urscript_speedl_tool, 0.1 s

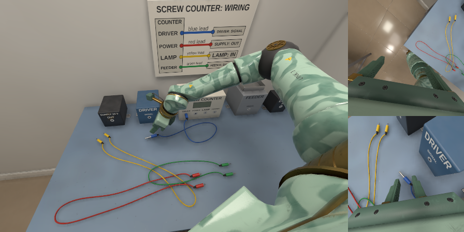R -88 489 403, -49 87 9, 20 1 98, 32. L -446 175 26, 0 100 0, 85 0 52, 110. Base. Head -31 46. Camera 559, 0 72 69, 100 0 0

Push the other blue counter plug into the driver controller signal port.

speedl(in_tool([-0.005, -0.002, 0.013, 0.00, 0.00, 0.00]), a=5) # right
rq_move(182) # right
speedl(in_tool([0.000, 0.000, 0.000, 0.00, 0.00, 0.00]), a=5) # left
rq_move(0) # left
set_base([0.000, 0.000, 0.00])
set_head([0.00, 0.00])
